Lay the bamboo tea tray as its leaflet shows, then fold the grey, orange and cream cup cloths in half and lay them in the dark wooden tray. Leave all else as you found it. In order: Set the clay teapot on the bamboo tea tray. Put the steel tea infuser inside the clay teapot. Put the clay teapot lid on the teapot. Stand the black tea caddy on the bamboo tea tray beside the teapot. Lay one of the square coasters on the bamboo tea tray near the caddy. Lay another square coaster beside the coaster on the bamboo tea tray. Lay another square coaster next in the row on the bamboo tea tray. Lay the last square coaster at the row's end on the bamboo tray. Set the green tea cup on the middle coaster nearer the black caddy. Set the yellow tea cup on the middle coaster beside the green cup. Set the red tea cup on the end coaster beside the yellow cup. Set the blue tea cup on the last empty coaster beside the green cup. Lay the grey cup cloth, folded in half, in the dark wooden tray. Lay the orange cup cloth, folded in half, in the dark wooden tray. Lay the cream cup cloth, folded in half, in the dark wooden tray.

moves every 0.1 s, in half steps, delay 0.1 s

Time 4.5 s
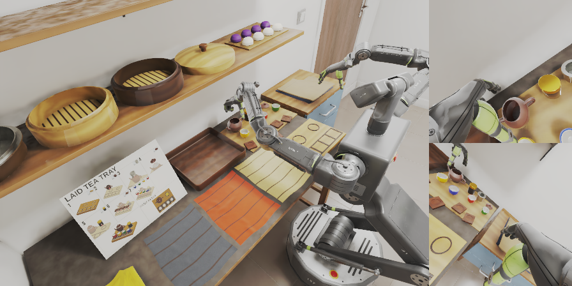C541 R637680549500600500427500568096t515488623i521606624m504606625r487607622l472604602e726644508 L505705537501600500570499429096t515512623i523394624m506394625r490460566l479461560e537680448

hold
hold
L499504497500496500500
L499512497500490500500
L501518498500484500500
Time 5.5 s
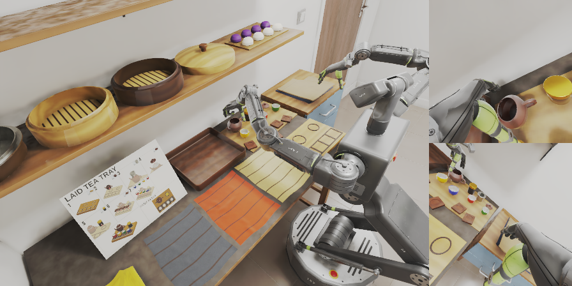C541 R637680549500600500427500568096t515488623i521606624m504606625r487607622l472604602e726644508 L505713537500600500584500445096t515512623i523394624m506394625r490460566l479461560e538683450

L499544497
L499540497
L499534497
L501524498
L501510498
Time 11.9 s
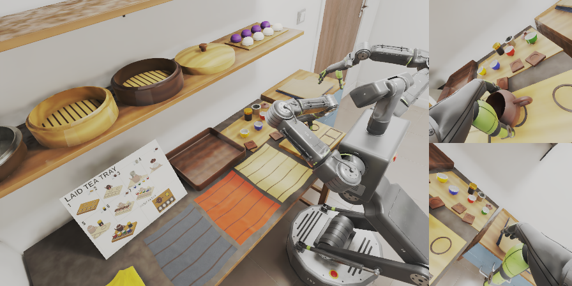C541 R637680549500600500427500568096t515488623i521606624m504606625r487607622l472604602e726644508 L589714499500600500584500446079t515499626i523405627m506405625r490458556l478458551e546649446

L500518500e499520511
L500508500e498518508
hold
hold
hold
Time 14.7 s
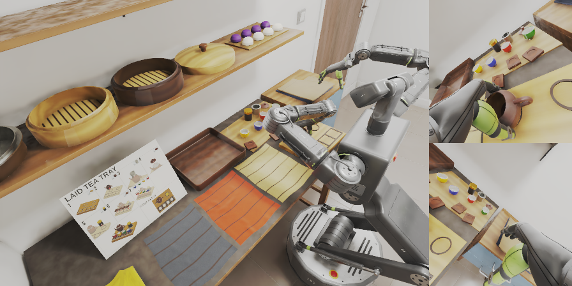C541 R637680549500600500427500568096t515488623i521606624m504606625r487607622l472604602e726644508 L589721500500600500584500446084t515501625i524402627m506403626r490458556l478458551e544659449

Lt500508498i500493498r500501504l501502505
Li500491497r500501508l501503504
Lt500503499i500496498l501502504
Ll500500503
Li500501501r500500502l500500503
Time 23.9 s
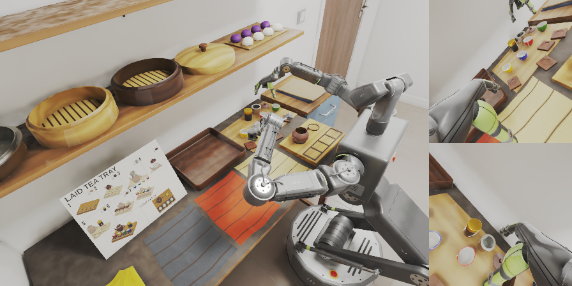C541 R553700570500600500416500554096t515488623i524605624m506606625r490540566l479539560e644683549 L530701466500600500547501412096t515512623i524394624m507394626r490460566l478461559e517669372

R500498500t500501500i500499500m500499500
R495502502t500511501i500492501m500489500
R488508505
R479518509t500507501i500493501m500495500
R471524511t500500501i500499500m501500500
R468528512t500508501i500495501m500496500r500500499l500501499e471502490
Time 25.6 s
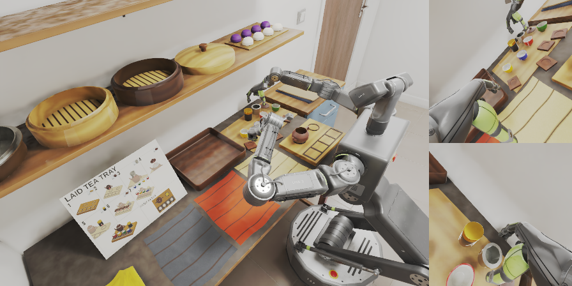C541 R541715575500600500415500553081t515499624i524594625m506595625r490540566l478539560e633687545 L530701466500600500547501412096t515512623i524394624m507394626r490460566l478461559e517669372

R503522499t500504500i500497500m500498500r500500499l500500499
R503526499t501510500i500494500m500495500r500500498l501500498
R503524499t500495499i500503500m500501500r500500501l501500501
R503518499
R503510499
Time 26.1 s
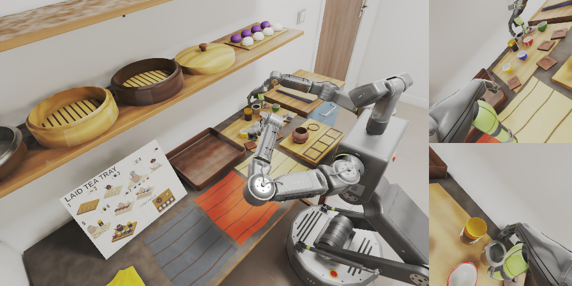C541 R541721576500600500416500553066t515508625i524589626m506590625r490540565l479540558e634690545 L530701466500600500547501412096t515512623i524394624m507394626r490460566l478461559e517669372

hold
hold
Rt500505500i500497500m500495500
hold
Rt500505500m500495500
Rt500505500i500497500m500495500
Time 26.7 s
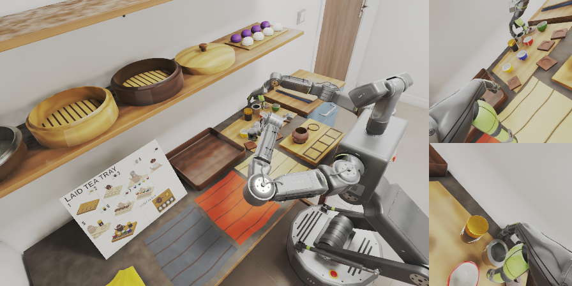C541 R541723576500600500416500553070t515504624i524590626m506589625r490540566l479539559e634691545 L530701466500600500547501412096t515512623i524394624m507394626r490460566l478461559e517669372

Rt500505500m500495500
Rt500505500i500497500m500495500
Rt500505500i500497500m500495500
Rt500504500i500497500m500495500
Rt500499500i500497500m500500499
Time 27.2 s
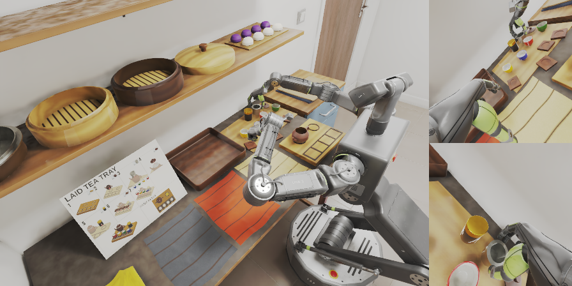C541 R541723576500600500416500553059t515510624i524586626m506582626r490540566l479539559e634691545 L530701466500600500547501412096t515512623i524394624m507394626r490460566l478461559e517669372

Ri500497500m500501500
Ri500496500
Ri500496500
Ri500496500
Rt500501500i500500499
Rt500507500i500498499m500497499r500500499
Rt501513500i500496500m500494499r500500497l500500497
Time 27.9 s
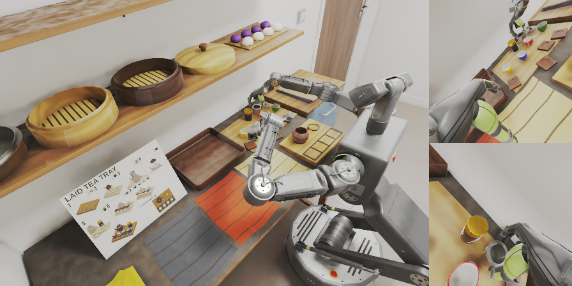C541 R541723576500600500415500553058t515509624i524581625m506583626r490540566l479539559e634691545 L530701466500600500547501412096t515512623i524394624m507394626r490460566l478461559e517669372

Rt501516499i499493500m500493499
Rt501514499i499492500m500493499r500500497
Rt500514498i499491499m500491498r500500497l501500498
Rl501501498
Rr500500497l501501498
R503496499t501515498m500493499r500500497l500500498
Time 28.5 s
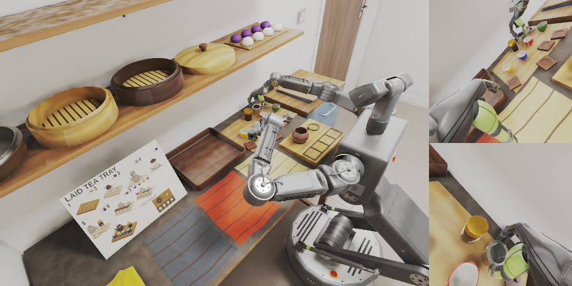C541 R541723576500600500416500553054t515512624i524580625m506581625r490540561l479540555e634691545 L530701466500600500547501412096t515512623i524394624m507394626r490460566l478461559e517669372

R503486499
R502472501r500501497l500500498
R501456498
R502442497
R510430487r499501499l500501499
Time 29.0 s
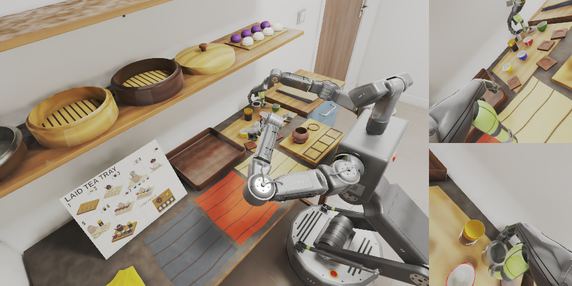C541 R541716575500600500415500553054t515512624i524580625m506581625r490541557l479540552e634689545 L530701466500600500547500412096t515512623i524394624m507394626r490460566l478461559e517669372

R518430473500498500500
R531446453500492500500e530482512
R544468435500488500500r500502499l500501499e544496520
R550484427501486498500e549506519
R550488425498486499500e546504517
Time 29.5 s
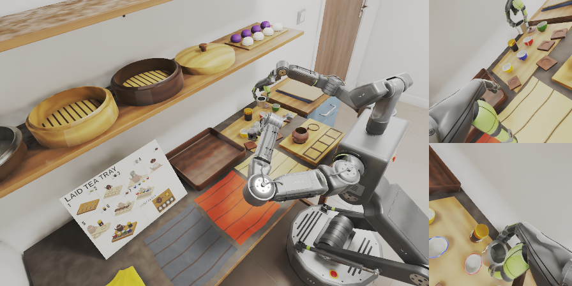C541 R548702564500600501412499548054t515512624i524580625m506581625r490542556l478542551e639683547 L530701466500600501547501412096t515512623i524394624m507394626r490460566l478461559e517669372

R551492423498488499500e539506513
R551490423498488499500
R550490425498486499500
R550488425498486499500
R550490425498488499500
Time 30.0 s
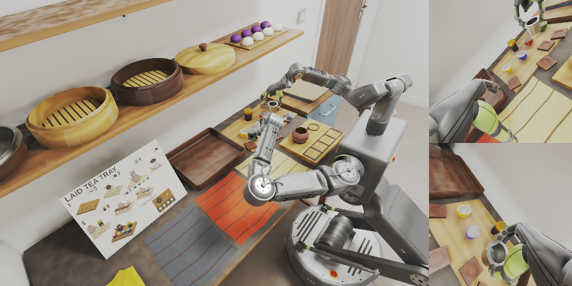C541 R561699543499600501407499537054t515512624i524580625m506581625r490543556l478542551e651685550 L530701466500600500547501412096t515512623i524394624m507394626r490460566l478461559e517669372

R548488424498488499500
R548488424499488497500
R548488424498486499500
R550492425498486499500
R551496426498488499500e509490500
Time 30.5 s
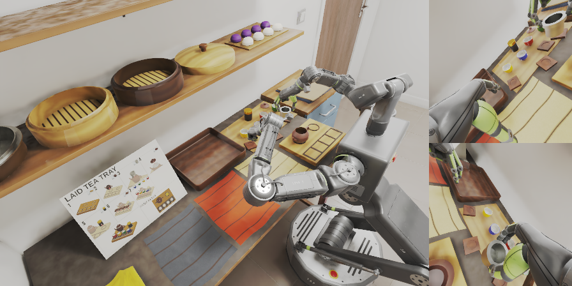C541 R574697523500600500403500526054t515512624i524580625m506581625r490543556l478542551e656684551 L530701466500600500547500412096t515512623i524394624m507394626r490460566l478461559e517669372

R550496425498488499500e504490500
R548500428498488499500e503488499
R541504436501490498500
R534504448500492500500
R526502462498494499500
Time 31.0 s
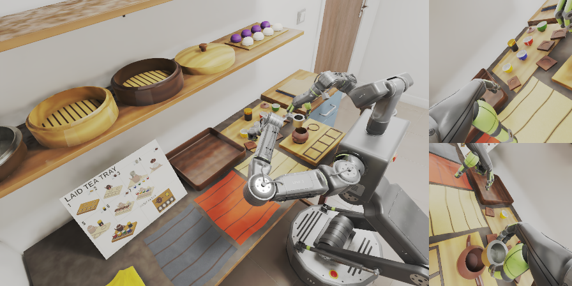C541 R586697504500600501401500516054t515512624i524580625m506581625r490543556l478542551e657682551 L530701466500600500547500412096t515512623i524394624m507394626r490460566l478461559e517669372

R519502474498494499500
R511500485
hold
hold
hold
R498500499
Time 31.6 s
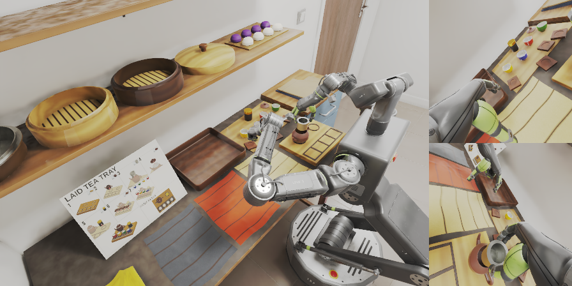C541 R589698499500600500401500513054t515512624i524580625m506581625r490543556l478542551e657681551 L530701466500600500547501412096t515512623i524394624m507394626r490460566l478461559e517669372

R499504497
R499508497
R499508497
R499508497
R501508498
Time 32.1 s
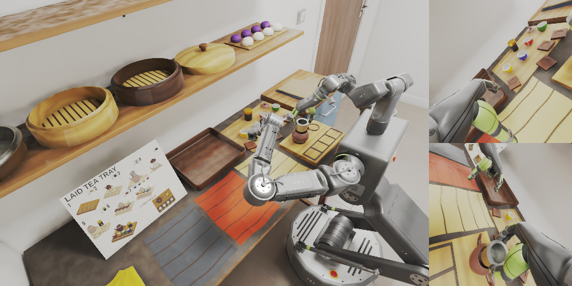C541 R588700499500600500401500513054t515512624i524580625m506581625r490543556l478542551e656682551 L530701466500600500547501412096t515512623i524394624m507394626r490460566l478461559e517669372

R503510499
R503510499
R500508500
R500508500
R503510499
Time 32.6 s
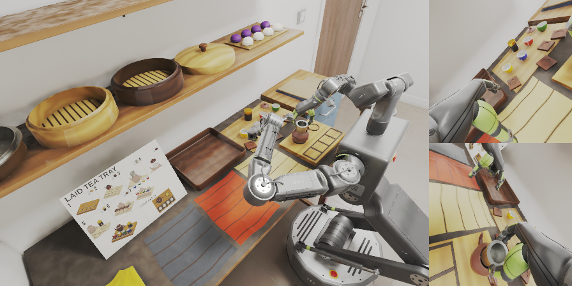C541 R588703499500600500401500513054t515512624i524580625m506581625r490543556l478542551e657684551 L530701466500600500547501412096t515512623i524394624m507394626r490460566l478461559e517669372

R503510499
R503508499
R503508499
R501508498
R501508498
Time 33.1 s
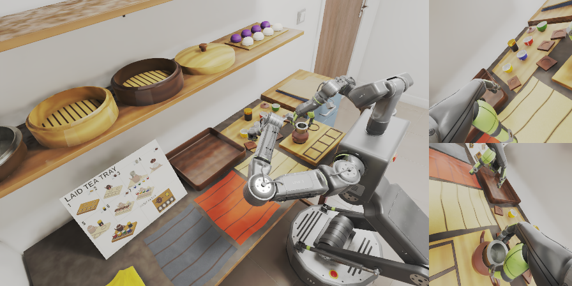C541 R588706499500600500401500513054t515512624i524580625m506581625r490543556l478542551e658686551 L530701466500600500547501412096t515512623i524394624m507394626r490460566l478461559e517669372

R503508499
R502510501
R502510501
R503508499
R501508498
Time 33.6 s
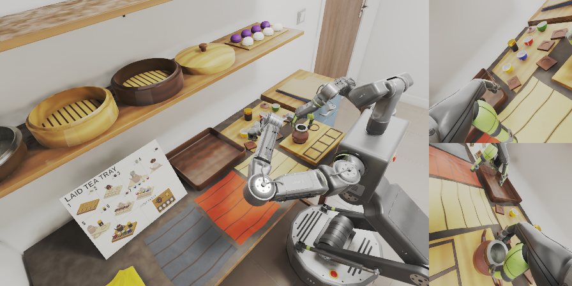C541 R588709499500600500401500513054t515512624i524580625m506581625r490543556l478542551e658688551 L530701466500600500547501412096t515512623i524394624m507394626r490460566l478461559e517669372

R501510498
R503510499
R502508501
R500508500
R503498499
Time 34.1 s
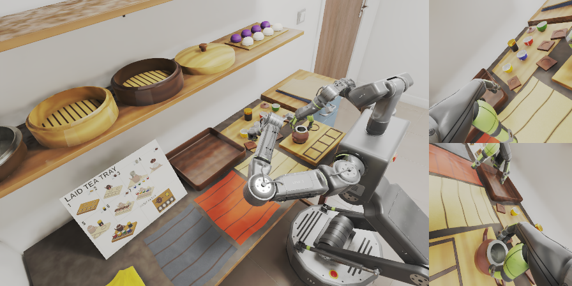C541 R588711499500600500401500513054t515511624i524580625m506581625r490543556l478542551e659690551 L530701466500600500547501412096t515512623i524394624m507394626r490460566l478461559e517669372

hold
R500498500
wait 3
Rt500515499i499493500
Rt500507500i500497500m500497500
Rt500499500i500500499m500501500
Rt500498500i500502500m500502500
Rt500496500i500504500m500504500
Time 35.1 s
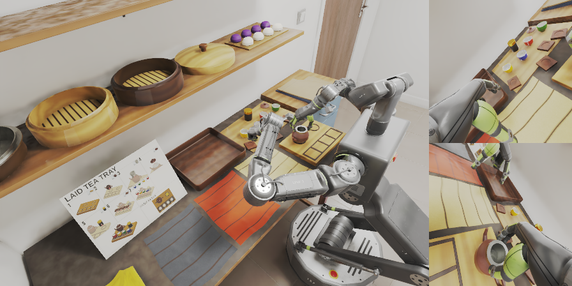C541 R588711499500600500401500513055t515511624i524580625m506581625r490543556l478542551e659690551 L530701466500600500547501412096t515512623i524394624m507394626r490460566l478461559e517669372

Rt500492500i500510500m500508500r500498502l500499502
Rt500494500i500508500r500499504l500499503
Rt500497500i500505500m500504500r500497504l501498506
Rr500499506l501499503
R501488498r500499503l501498504
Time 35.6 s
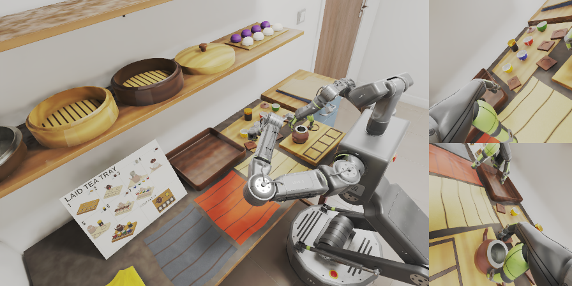C541 R588711499500600500401500513071t515503624i524590625m506590625r490541559l478541554e659690551 L530701466500600500547501412096t515512623i524394624m507394626r490460566l478461559e517669372

R502476501t500507500i500494500m500494500r500500505l500499504
R499464511500502500500t500512500i500488500m500488500
R493462524500504500500t500512500i500488500m500488500
R485476547500508500500t500501500i500499500m500499500
R477494570500510500500t500505500i499498500m500498500r500500499l501500499
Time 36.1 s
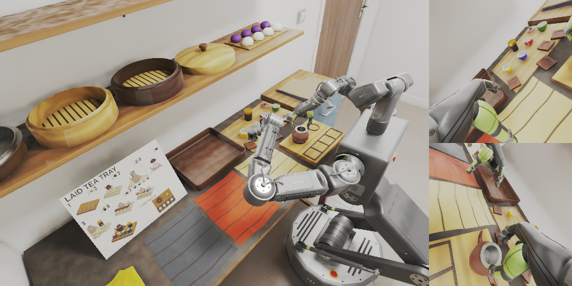C541 R587705501500600500401500514051t515513624i524580625m506579625r490540566l478539560e659686552 L530701466500600501547501412096t515512623i524394624m507394626r490460566l478461559e517669372

R473502581500510500500t500503500i500496500m500497500r500500501l501500500
R471504587502512501500m500495500
R470504586502514501500t500502500i500499500m500498500r500500501
R470504586502514501500t500508499i500497499m500496499r500500498l500500499
R470504586501512503500t500502500i500498500m500498500r500500499l500500499
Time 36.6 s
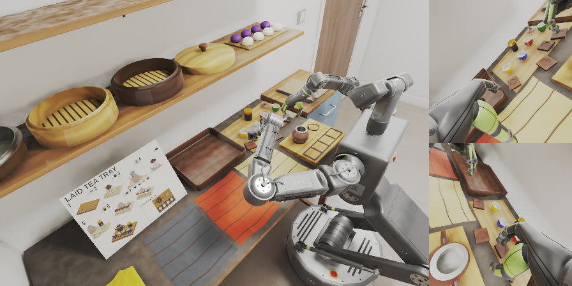C541 R580705523501600500403501525043t515517624i524576626m506576625r490540566l479539560e664689552 L530701466500600500547501412096t515512623i524394624m507394626r490460566l478461559e517669372

R471504587501512503500i500499500m500501500l500500501
R471504587500512500500t500497500i500501500m500502500r500500501l500500501
R471504587502514501500t500498500i500501500m500501500
R470502586502514501500e488492500
R471502587502512501500e482494499
